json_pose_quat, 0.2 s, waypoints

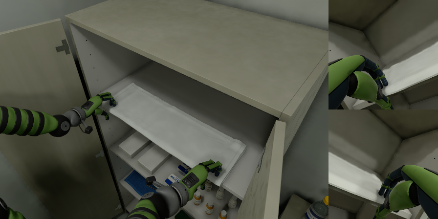R 602 -249 1224, 61 -13 -78, 77 -17 62, 48, tips 15 9 146, 23 72 144, 6 73 144. L 603 260 1225, 61 13 -79, -77 -17 -62, 48, tips 15 -9 146, 23 -72 144, 6 -72 144. Camera 209 -428 1924, 54 50 -68, 66 -75 -3
{"right": {"position": [0.602, -0.249, 1.224], "rotation": [0.254, 0.735, 0.593, 0.207], "gripper": 0.048, "thumb": [0.015, 0.009, 0.146], "index": [0.023, 0.072, 0.144], "middle": [0.006, 0.073, 0.144]}, "left": {"position": [0.603, 0.260, 1.225], "rotation": [0.255, -0.735, 0.594, -0.206], "gripper": 0.048, "thumb": [0.015, -0.009, 0.146], "index": [0.023, -0.072, 0.144], "middle": [0.006, -0.072, 0.144]}}

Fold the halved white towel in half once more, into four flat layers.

{"right": {"position": [0.603, -0.250, 1.226], "rotation": [0.265, 0.731, 0.591, 0.213], "gripper": 0.041, "thumb": [0.015, 0.012, 0.146], "index": [0.023, 0.068, 0.144], "middle": [0.006, 0.069, 0.144]}, "left": {"position": [0.604, 0.261, 1.226], "rotation": [0.265, -0.731, 0.592, -0.211], "gripper": 0.041, "thumb": [0.015, -0.012, 0.146], "index": [0.023, -0.068, 0.144], "middle": [0.006, -0.068, 0.144]}}
